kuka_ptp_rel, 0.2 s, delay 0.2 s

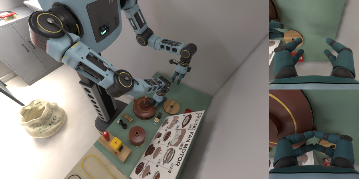R joints 49 -2 -99 50 59 -61 -1, 416 18 827, 0 -1 -100, 43 90 0, 0, tips 19 -7 109, 19 8 110, -19 6 108, -19 -6 108. L joints 20 10 -19 84 15 -100 -83, 485 190 952, 0 0 -100, 18 98 0, 60, tips 18 38 131, 19 -39 131, -19 -38 131, -19 38 131. Torso joints 903. Base. Camera 475 -452 1583, -28 54 -79, 90 43 -2

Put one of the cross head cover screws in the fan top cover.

R: PTP_REL {A1 -0.01, A2 -0.08, A3 0.02, A4 -0.15, A5 0.03, A6 0.01, A7 -0.08}
R: GRIP(11.8)
R: SET_thumb({thumb_x 0.0, thumb_y -5.0, thumb_z 0.1})
R: SET_index({index_x 0.0, index_y 5.8, index_z -0.1})
R: SET_middle({middle_x 0.0, middle_y 5.8, middle_z 0.4})
R: SET_ring({ring_x 0.0, ring_y -5.8, ring_z 0.4})
L: PTP_REL {A1 0.04, A2 0.00, A3 0.01, A4 -0.09, A5 0.02, A6 0.03, A7 -0.03}
L: GRIP(60.0)
